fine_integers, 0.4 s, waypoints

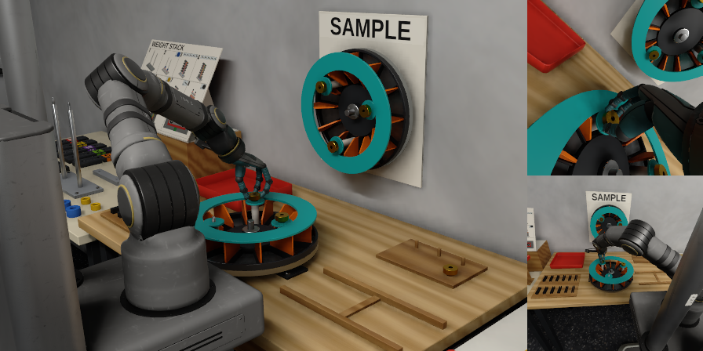R 482 327 912, 0 0 -100, 98 -19 0, 18, tips 10 24 104, 24 51 105, 2 58 106. Base. Camera -384 -813 1430, 59 74 -31, 77 -63 -4
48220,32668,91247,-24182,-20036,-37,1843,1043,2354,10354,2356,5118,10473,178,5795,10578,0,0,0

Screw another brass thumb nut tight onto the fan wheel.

48276,32200,91256,-24949,-19078,-35,0,2019,5204,9073,1704,3078,9534,399,4205,9863,21,7,-7
